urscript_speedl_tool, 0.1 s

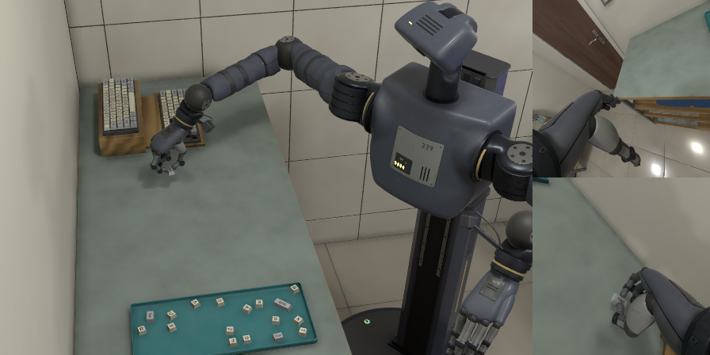R -257 1226 1639, 0 100 0, -88 0 -47, 4, tips 18 33 107, 18 59 108, 7 45 63, -10 42 56, -22 42 51. L 380 1061 922, 0 100 0, 68 0 74, 96, tips 15 12 123, 21 -106 124, 4 -106 125, -13 -107 122, -28 -104 102. Base. Camera 1284, 0 61 80, 100 -1 0

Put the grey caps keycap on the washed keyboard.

speedl(in_tool([-0.207, -0.114, 0.000, 0.02, -0.03, 0.27]), a=5) # right
rq_move(255) # right
set_thumb([0.000, 0.000, 0.000]) # right
set_index([0.000, 0.000, 0.000]) # right
set_middle([0.000, 0.000, 0.000]) # right
set_ring([0.000, 0.000, 0.000]) # right
set_little([0.000, 0.000, 0.000]) # right
speedl(in_tool([0.000, 0.000, 0.000, 0.00, 0.00, 0.00]), a=5) # left
rq_move(0) # left
set_thumb([0.000, 0.000, 0.000]) # left
set_index([0.000, 0.000, 0.000]) # left
set_middle([0.000, 0.000, 0.000]) # left
set_ring([0.000, 0.000, 0.000]) # left
set_little([0.000, 0.000, 0.000]) # left
set_base([0.000, 0.000, 0.00])
